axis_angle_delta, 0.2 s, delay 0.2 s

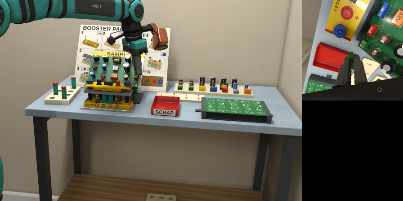R 605 -352 994, 10 -14 -98, 80 60 0, 8. Camera -696 -525 1312, 94 9 -32, 10 -99 3

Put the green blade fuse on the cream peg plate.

position: 3.9 -4.0 -0.5; rotation: -0.02 0.00 1.00 19.7; gripper: 0.0
